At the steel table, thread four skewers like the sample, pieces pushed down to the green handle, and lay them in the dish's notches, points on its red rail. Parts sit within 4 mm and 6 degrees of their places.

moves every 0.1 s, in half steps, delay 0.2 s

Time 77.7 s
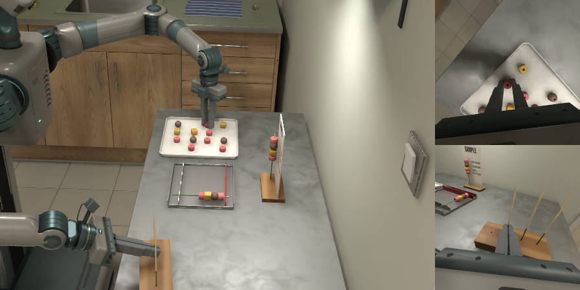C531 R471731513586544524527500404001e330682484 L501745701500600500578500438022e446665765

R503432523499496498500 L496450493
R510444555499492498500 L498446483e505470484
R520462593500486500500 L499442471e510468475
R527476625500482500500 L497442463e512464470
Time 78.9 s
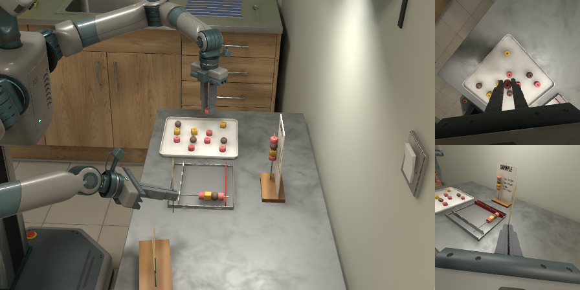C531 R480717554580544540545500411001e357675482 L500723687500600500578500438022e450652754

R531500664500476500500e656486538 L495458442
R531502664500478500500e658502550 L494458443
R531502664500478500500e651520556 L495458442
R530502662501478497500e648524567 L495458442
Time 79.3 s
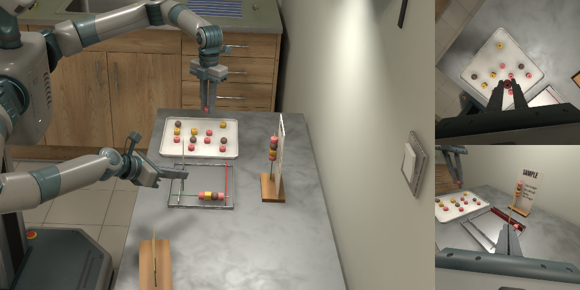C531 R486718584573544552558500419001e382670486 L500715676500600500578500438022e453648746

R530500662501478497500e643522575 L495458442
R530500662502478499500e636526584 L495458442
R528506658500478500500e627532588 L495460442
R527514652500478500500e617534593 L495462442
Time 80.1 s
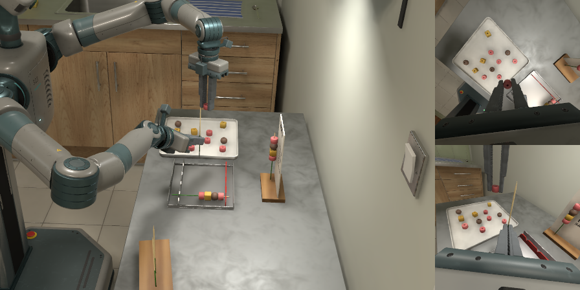C531 R496721636557544569577500436001e426677511 L499702656500600500578500438022e456640729

R497544504500500500500e492572506 L495484455
R498524501e495540503 L495490460
Re499516503 L496492470
hold
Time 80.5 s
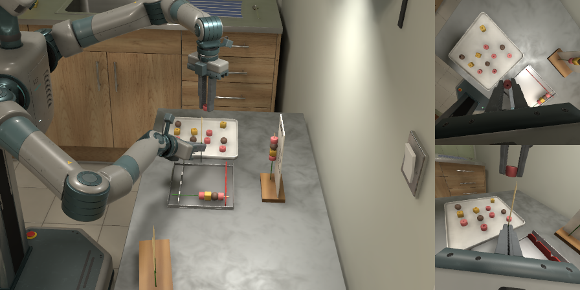C531 R497731640556544571578500438001e428691515 L499699648500600500578501438022e456639720

hold
L498498501
L498498501
hold
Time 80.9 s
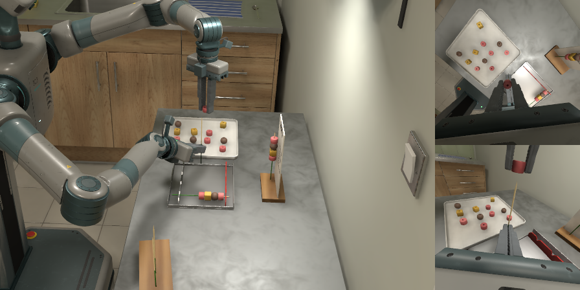C531 R497732640556544570578500438001e427693515 L499698643500600500578500438022e457639716

L497498499
L488500490
L481500480
L479504477
R498504501 L484506481
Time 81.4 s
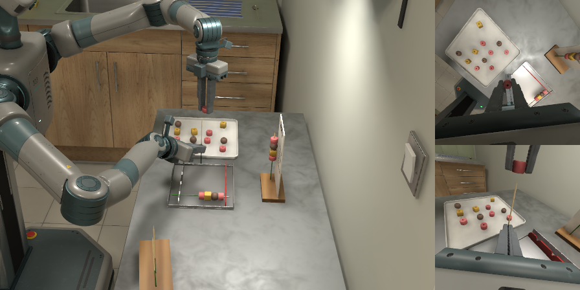C531 R497732640556544570578500438001e427693515 L498698642500600500578500438022e457639716

L488516490
L494524496
L496530502e504514503
L499530503
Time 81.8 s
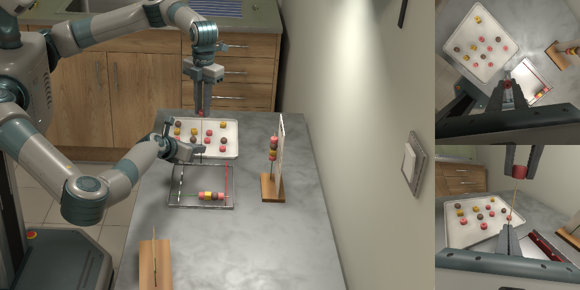C531 R497732640556543571578500438001e427693515 L496700639500600500578500438022e457639714

L497520504
L498510501
hold
hold
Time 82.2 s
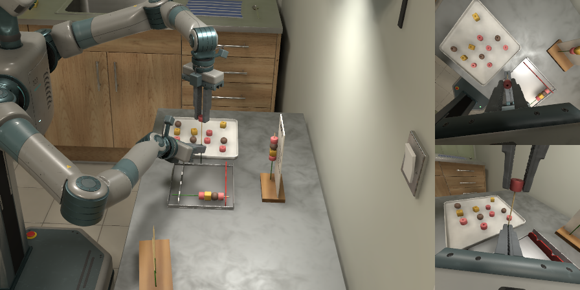C531 R497732640556544571578500438001e427693515 L496704639500600500578500438022e457641715

L499502503500500500510
hold
hold
hold
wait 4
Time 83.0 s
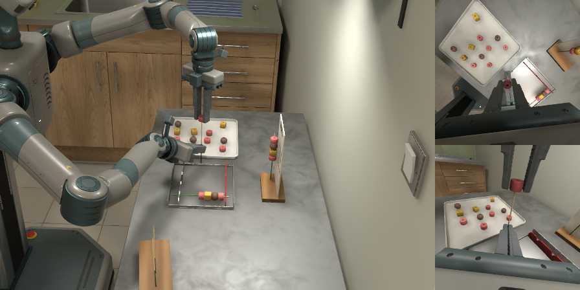C531 R497732640556543571578500438001e427693515 L496705639500600500578500438032e457641715

L496488502
L496468502
L498462501
L499470503
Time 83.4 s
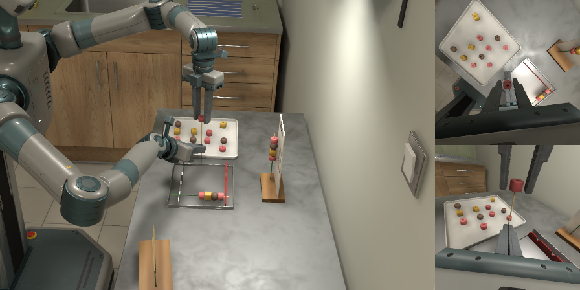C531 R497732640556543571578500438001e427693515 L496705639500600500578500438032e457641715

hold
hold
hold
hold
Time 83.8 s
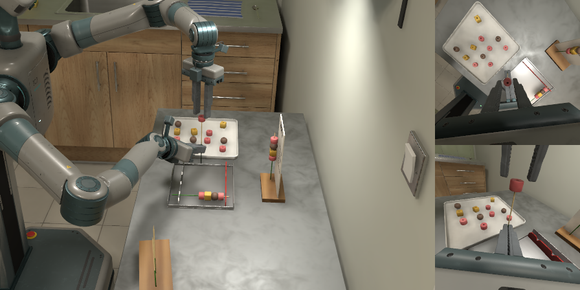C531 R497732640556543571578500438001e427693515 L496700639500600500578500438032e457639714

hold
L498498501500500500477
hold
hold
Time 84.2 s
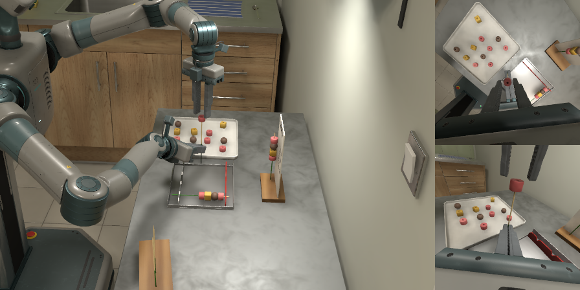C531 R497732640556543571578500438001e427693515 L496700639500600500578500438032e457639714

hold
L497500504
L499514503
L499528503
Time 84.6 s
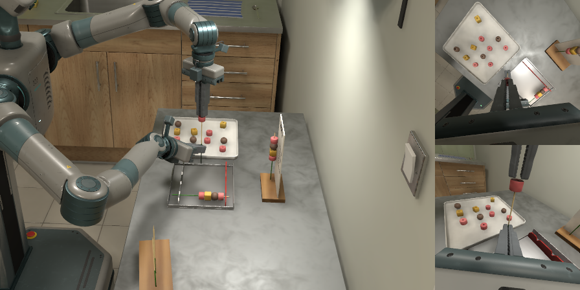C531 R497732640556543571578500438001e427693515 L496700639500600500578500438007e457639714

L499536503
L497540504
L497544504
L499548503
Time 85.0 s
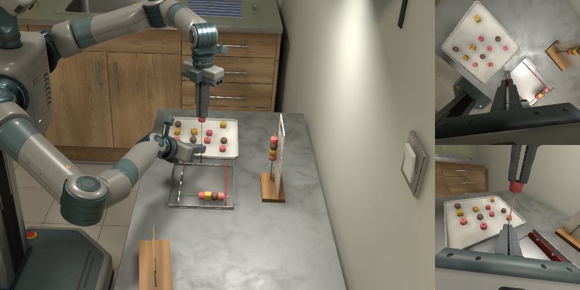C531 R497732640556543571578500438001e427693515 L496701639500600500578500438007e457640714

L501550502
L501552502
L499552503
L499552503
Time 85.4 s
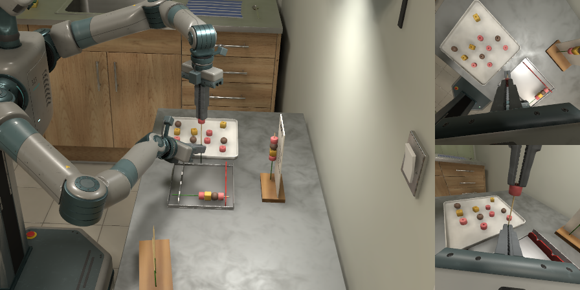C531 R497732640556543570578500438001e427693515 L496703639501600500579499438007e457641715

L499552503
L499552503e505522502
L499552503
L499552503
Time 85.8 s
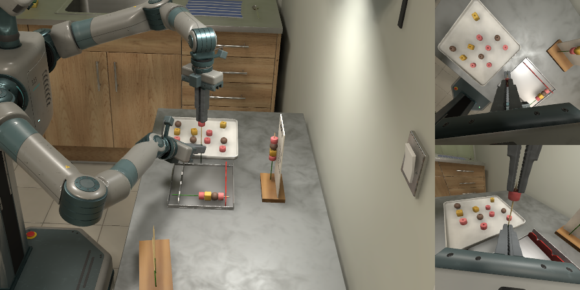C531 R497732640556543571578500438001e427693515 L496705639501600500579499438007e458642715

L499550503
L499550503
L499550503
L499550503
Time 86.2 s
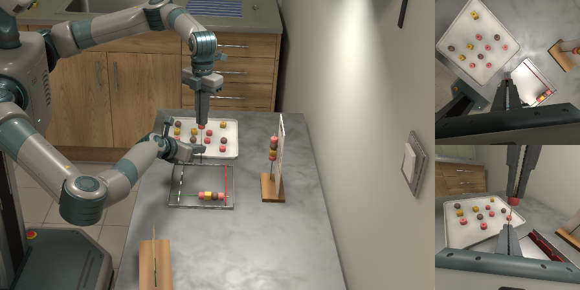C531 R497732640556543570578500438001e427693515 L496708639501600500579499438007e458643715

L497552504
L497552504
L497552504
L499552503
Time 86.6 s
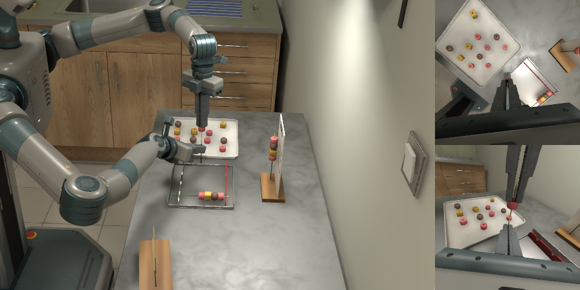C531 R497732640556543570578500438001e427693515 L496710639501600500579499438007e458644715

L499552503
L499552503
L499552503
L497552504
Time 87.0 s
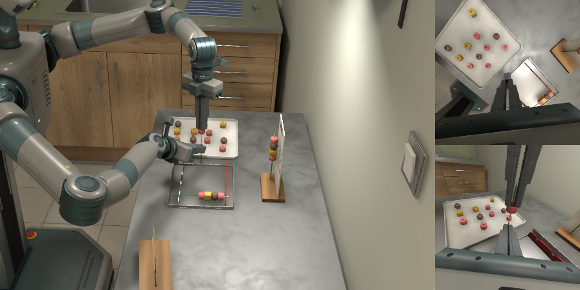C531 R497732640556543570578500438001e427693515 L496712639501600500579499438007e459646715

L497552504
L497552504
L499552503
L499552503
